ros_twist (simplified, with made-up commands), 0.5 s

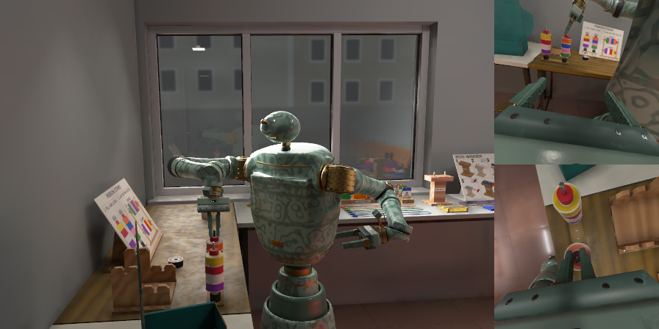R 503 -14 1005, 26 25 -93, 71 -71 1, 13. L 147 284 943, 63 -77 -15, -78 -63 -4, 110. Base. Camera 1376 881 1419, -75 -64 -14, -65 76 -2

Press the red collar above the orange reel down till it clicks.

right_twist: {linear: {x: -0.001, y: 0.000, z: -0.036}, angular: {x: 0.00, y: 0.00, z: 0.00}}
right_gripper: {position: 0.013}
left_twist: {linear: {x: -0.001, y: 0.000, z: 0.000}, angular: {x: 0.00, y: 0.00, z: 0.00}}
left_gripper: {position: 0.110}
cmd_vel: {linear: {x: 0.000, y: 0.000}, angular: {z: 0.000}}
